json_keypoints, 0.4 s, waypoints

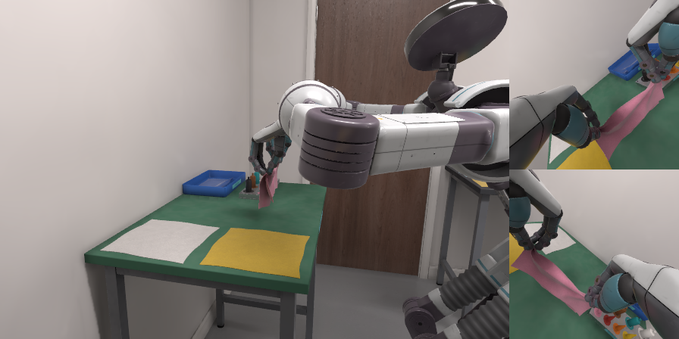R 647 -128 188, 3 0 -100, 98 19 3, 0, tips 20 56 153, 35 59 154, 4 62 155. L 648 73 186, 4 0 -100, -99 17 -4, 0, tips 23 -53 152, 30 -72 153, 6 -67 153. Base. Camera 428 1098 413, 24 -95 -21, -97 -25 0
{"right": {"points": [643.5, -127.9, 308.3, 637.5, -130.0, 188.1, 657.1, -126.3, 188.7], "thumb": [20.1, 56.3, 152.8], "index": [34.6, 59.1, 154.0], "middle": [4.4, 61.7, 154.6]}, "left": {"points": [643.2, 72.9, 306.4, 638.1, 74.9, 186.1, 657.8, 71.6, 186.9], "thumb": [22.9, -53.2, 152.1], "index": [30.5, -72.3, 153.4], "middle": [6.1, -67.2, 153.4]}, "base": [0.0, 0.0, 0.000]}

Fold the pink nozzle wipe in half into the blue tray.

{"right": {"points": [702.6, -135.7, 315.8, 699.3, -137.1, 195.5, 719.0, -133.4, 196.5], "thumb": [23.9, 78.1, 143.7], "index": [28.9, 45.2, 147.7], "middle": [6.1, 53.5, 150.0]}, "left": {"points": [702.2, 66.1, 314.5, 700.0, 68.3, 194.1, 719.7, 64.9, 195.4], "thumb": [24.1, -73.2, 143.5], "index": [29.7, -60.6, 149.2], "middle": [5.8, -63.1, 151.2]}, "base": [0.1, 0.0, 0.000]}
